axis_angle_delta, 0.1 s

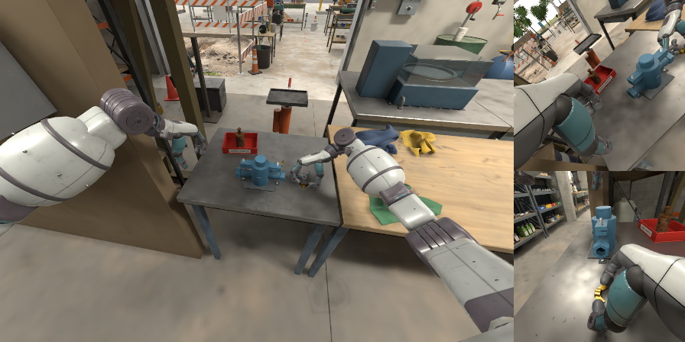R 675 -324 8, -47 33 -82, 51 86 5, 20, tips 24 28 133, 26 84 136, 9 54 92. L 738 103 194, 0 0 -100, -80 60 0, 61, tips 21 -17 153, 33 -99 155, 9 -99 155. Base. Head -12 45. Camera 205 -17 623, 69 -15 -71, -21 -98 0

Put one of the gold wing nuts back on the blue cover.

right gripper: 1.5; thumb: 0.0 0.4 0.0; index: 0.0 -0.5 0.0; middle: 0.0 0.0 0.0
left gripper: 6.1; thumb: 0.0 0.0 0.0; index: 0.0 0.0 0.0; middle: 0.0 0.0 0.0
base: 0.0 0.0 0.0
head: -0.1 0.0
